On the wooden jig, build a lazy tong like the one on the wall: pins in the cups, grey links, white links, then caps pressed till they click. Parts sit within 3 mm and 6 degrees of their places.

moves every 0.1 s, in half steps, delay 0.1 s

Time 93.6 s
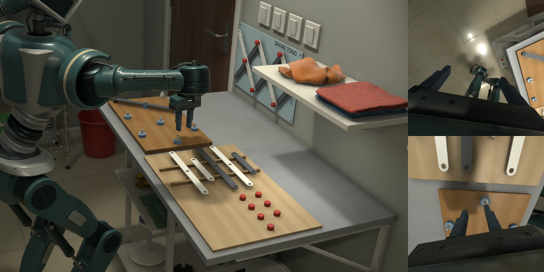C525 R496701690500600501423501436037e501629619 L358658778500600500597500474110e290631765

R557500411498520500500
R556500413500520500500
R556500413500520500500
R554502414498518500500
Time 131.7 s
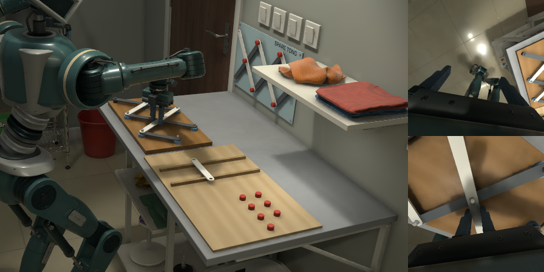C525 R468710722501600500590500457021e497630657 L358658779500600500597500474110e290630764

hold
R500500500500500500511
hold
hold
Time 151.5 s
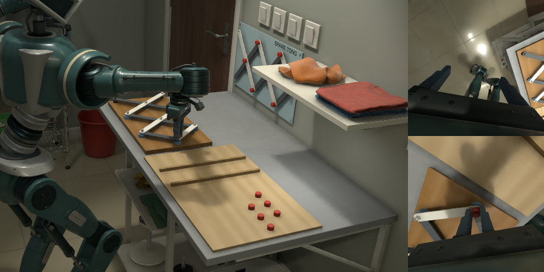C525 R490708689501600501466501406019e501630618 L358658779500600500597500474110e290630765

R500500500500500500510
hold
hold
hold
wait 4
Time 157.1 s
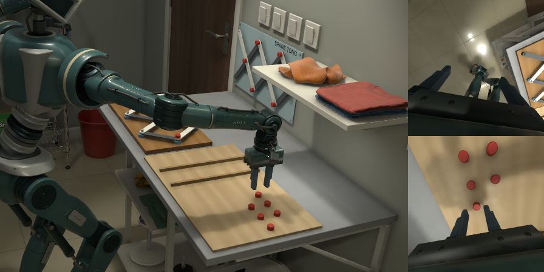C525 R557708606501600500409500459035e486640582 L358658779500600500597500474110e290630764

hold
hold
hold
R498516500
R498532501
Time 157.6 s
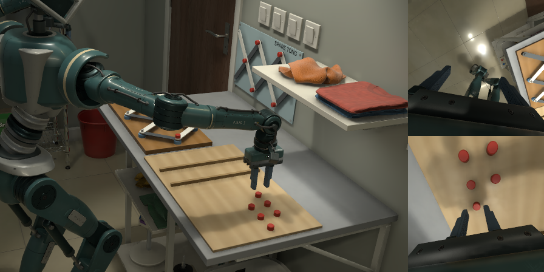C525 R557708606501600500409501458035e486640582 L358658778500600500597500474110e290630764

R500536500
R500528500
R500516500
hold
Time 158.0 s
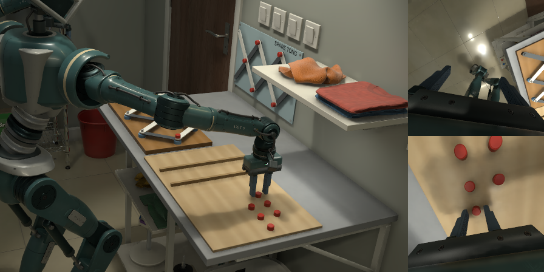C525 R556714606501600500409500458035e487640583 L358658779500600500597500474110e290630764

hold
hold
R500500500500500500465
hold
hold
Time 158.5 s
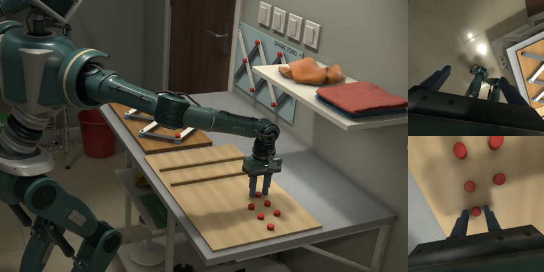C525 R556715606501600500409501458032e487640583 L358658778500600500597500474110e290630764

hold
hold
hold
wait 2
R500472500
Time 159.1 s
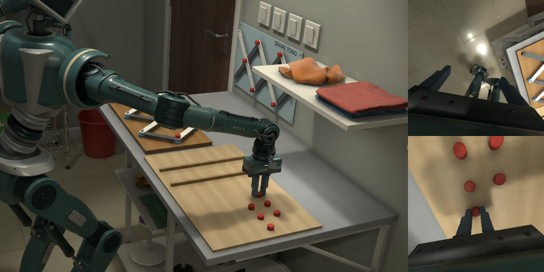C525 R556715606501600500409501458019e487640583 L358658778500600500597500474110e290630764

R494444507
R478432530500494500500
R462436553500486502500
R449458572500484502500
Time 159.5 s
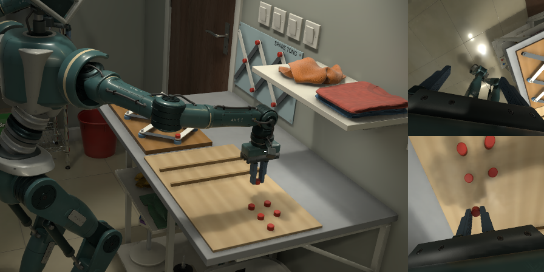C525 R553703611501600500411501455019e485641580 L358658778500600500597500474110e290630764

R443484583500484500500
R438498586500482500500
R435500587501482502500
R437500588501482502500
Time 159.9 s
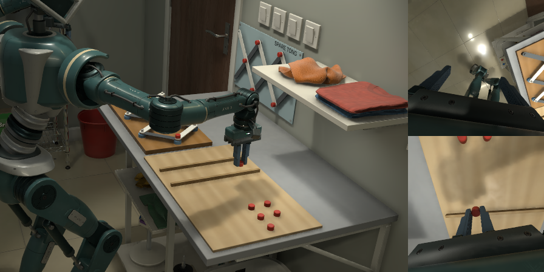C525 R540699629501600499417501444019e483641579 L358658778500600500597500474110e290630764

R438502586502482500500
R435502587502482500500
R434500585500482502500
R434500585500482502500
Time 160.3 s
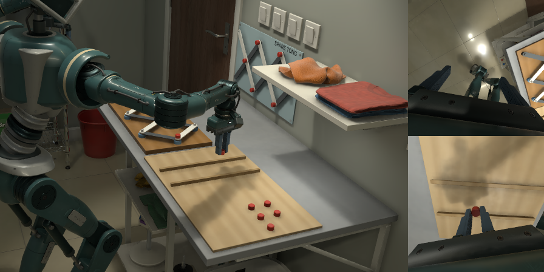C525 R526700648501600500426501433019e486640583 L358658778500600500597500474110e290630764

R434500583502482500500
R434500583502482500500e527478550
R433500580500482500500e531472559
R433498580500484500500
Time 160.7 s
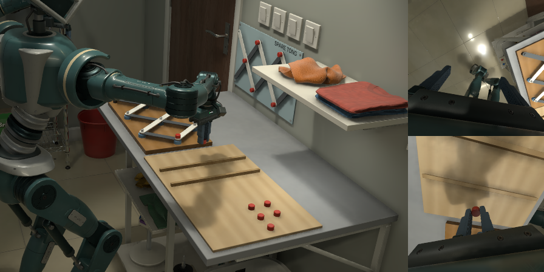C525 R511700667501600500436501423019e493636592 L358658778500600500597500474110e290630764

R431500580500484502500
R430500577502482500500
R426500575502482500500e520478579
R423500572502482500500e516480586
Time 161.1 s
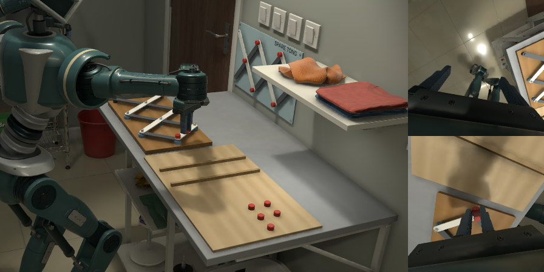C525 R495700685501600500447501415019e499631608 L358658779500600500597500474110e290630764

R420500567500482500500e512484587
R411500552500482500500e505484581
R406500532501484502500
R404500514501486502500
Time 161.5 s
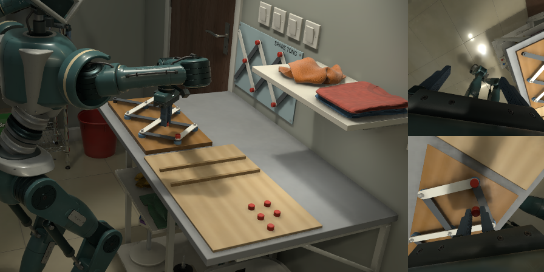C525 R476700698501600500459501409019e501626628 L358658779500600500597500474110e290630764

R407504500500490500500
R433512496500494500500
R460518496
R482512498
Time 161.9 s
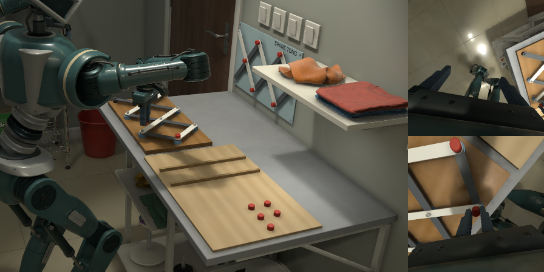C525 R458701698501600501466501406019e501626639 L358658779500600500597500474110e290630765

hold
hold
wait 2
R500510500
R500520500
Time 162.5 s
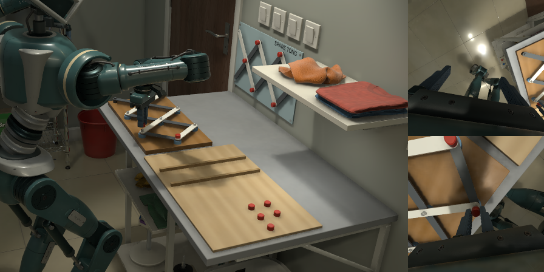C525 R457702698501600501465501406019e501627640 L358658778500600500597500474110e290630764

R500522500
R500518500
R500510500
hold
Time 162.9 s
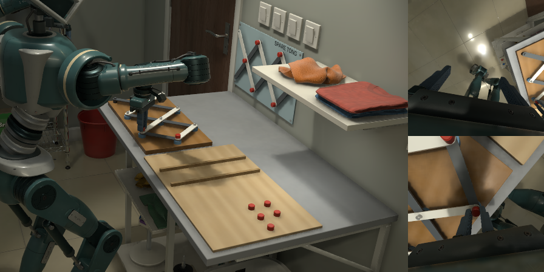C525 R457707698501600501465501406019e501629641 L358658778500600500597500474110e290630764

hold
R500500500500500500510
hold
hold
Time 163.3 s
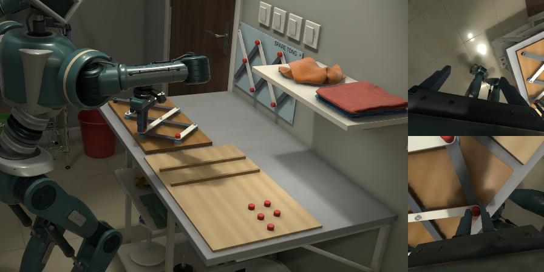C525 R457707698501600501465501406025e501629641 L358658778500600500597500474110e290630764

hold
R500496500
R500486500e498486500
R500476500
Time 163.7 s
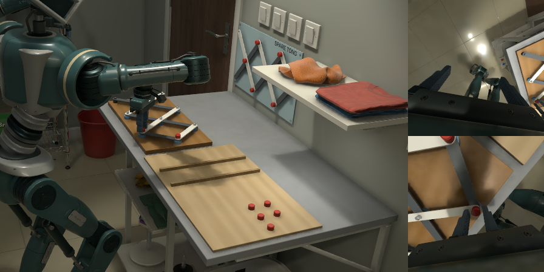C525 R457706698501600501465501406029e501629641 L358658779500600500597500474110e290630764

R500482500
R500494500
hold
R500500500500500500471
hold
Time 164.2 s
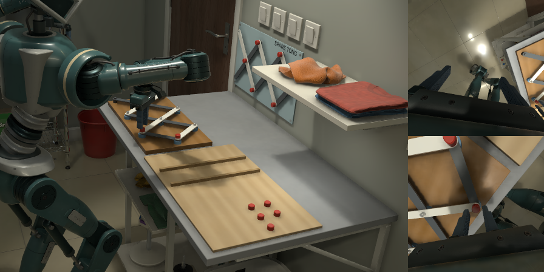C525 R457703698501600501465501406029e501626641 L358658778500600500597500474110e290630764

hold
hold
hold
hold
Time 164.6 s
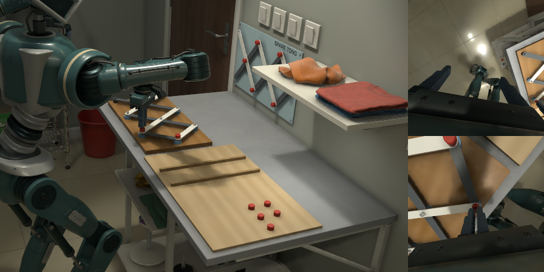C525 R457703698501600501466501406002e501626641 L358658778500600500597500474110e290630764

R500502500
R500510500
R500516500
R500520500
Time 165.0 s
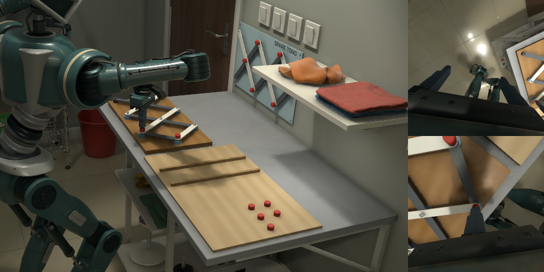C525 R457704698501600501465501406000e501627641 L358658778500600500597500474110e290630764

R500524500
R500528500
R500530500
hold
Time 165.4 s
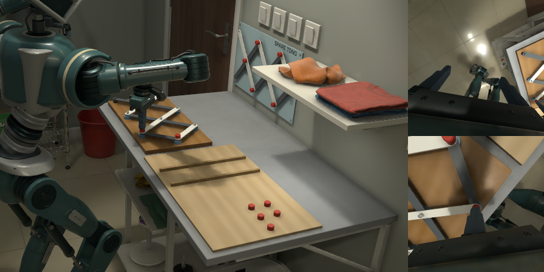C525 R457705698501600501465502406000e501627641 L358658778500600500597500474110e290630764

R500528498
R500512498
R500496498
R500494500
hold
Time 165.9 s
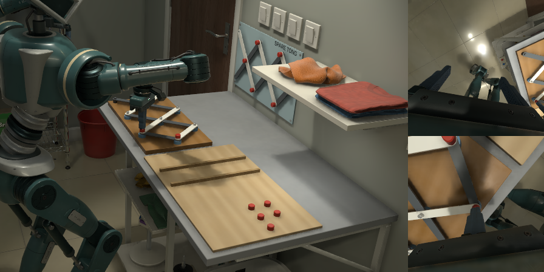C525 R457705698501600501465501406000e501628641 L358659779500600500597500474110e290630764

R500498500
hold
R502498499500500500535
R519488498
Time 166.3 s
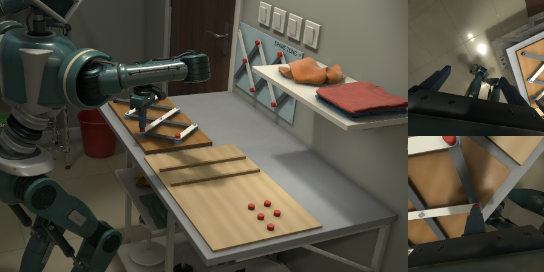C525 R457704698501600501465501406000e501627641 L358658779500600500597500474110e290630765

R540480495500502500500
R568486492500506500500
R589494489500510500500e503502437
R597498481500514500500e499502436
